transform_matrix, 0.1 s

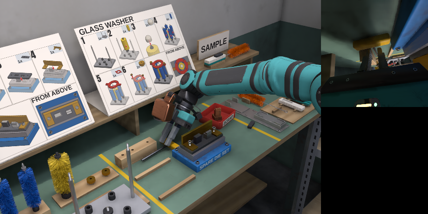R 807 96 33, -6 67 -74, -100 -8 0, 17. Camera 19 713 749, 69 -53 -50, -62 -78 -4
matrix: 0.058 -0.997 -0.057 0.807 -0.740 -0.081 0.668 0.096 -0.670 0.003 -0.742 0.033; gripper: 0.017

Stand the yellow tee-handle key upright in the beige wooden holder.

matrix: 0.060 -0.997 -0.055 0.807 -0.740 -0.081 0.668 0.103 -0.670 0.001 -0.743 0.022
